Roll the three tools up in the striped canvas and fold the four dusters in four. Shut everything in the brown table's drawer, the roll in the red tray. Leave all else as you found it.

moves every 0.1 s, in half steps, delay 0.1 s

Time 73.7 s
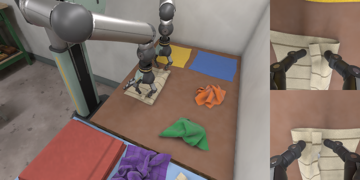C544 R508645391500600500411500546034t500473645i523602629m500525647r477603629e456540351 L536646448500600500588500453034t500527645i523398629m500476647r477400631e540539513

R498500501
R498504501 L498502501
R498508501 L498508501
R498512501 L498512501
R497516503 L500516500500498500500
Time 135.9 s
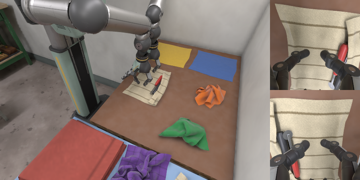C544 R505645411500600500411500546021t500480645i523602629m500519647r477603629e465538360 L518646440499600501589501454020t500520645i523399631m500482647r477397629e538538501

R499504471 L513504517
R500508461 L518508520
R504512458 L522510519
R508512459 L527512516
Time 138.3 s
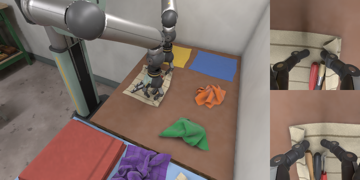C544 R518651391500600500411500546021t500480645i523602629m500519647r477603629e463542357 L539652442499600501589501454020t500520645i523399631m500482647r477397629e539541505

R514498492 L516498492
R516498492 L516498492e496498485
R514500492 L514498492
R511498493 L513498493
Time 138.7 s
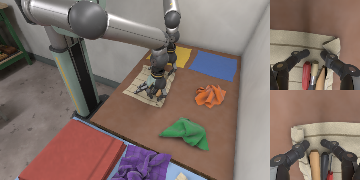C544 R522651389500600500411500546021t500480645i523602629m500519647r477603629e464542359 L543652440500600501589501454020t500520645i523399631m500482647r477397629e539541503

R507498496 L509498496
hold
hold
R498498501
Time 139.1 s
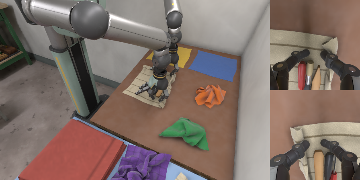C544 R524651388500600500411500546021t500480645i523602629m500519647r477603629e465542360 L545652439499600501589501454020t500520645i523399631m500482647r477397629e538541502

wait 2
R500498500 L501500498
R504498499e509498510 L503500497
R507498496 L505498497
R509498496 L509498496
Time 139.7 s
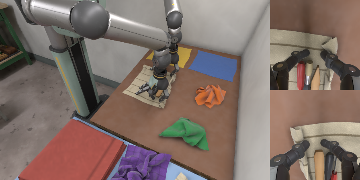C544 R524651387500600500411500546021t500480645i523602629m500519647r477603629e466542360 L545652438499600501589501454020t500520645i523399631m500482647r477397629e538541501

R507500496 L511500495
R509498496 L511498493
R509498496 L511498493
R509500496 L509500494499498498500
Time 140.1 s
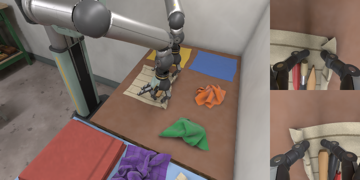C544 R526651386500600500411500546020t500480645i523602629m500519647r477603629e467542361 L548652437499600500589501454020t500520645i523399631m500482647r477397629e538542500

R507500496 L507500496
R503498497 L506498498
hold
hold
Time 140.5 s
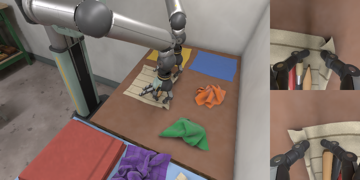C544 R528652385500600500411500546020t500480645i523602629m500519647r477603629e467542362 L550653436500600500589500454020t500520645i523399631m500482647r477397629e538542499

L498498501
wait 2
R500498500 L502498499
R502498499 L505498497
R502500499 L507500496
